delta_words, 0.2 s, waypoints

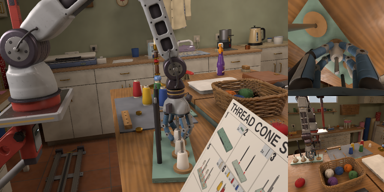R 91 409 887, 1 100 0, 75 0 -66, 11, tips 19 -12 146, 18 15 146, -18 15 147, -18 -13 147. Base. Camera 458, -2 27 96, 100 8 0

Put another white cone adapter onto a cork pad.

R up 6 open 17t499489500i500510500m500510500r500489500
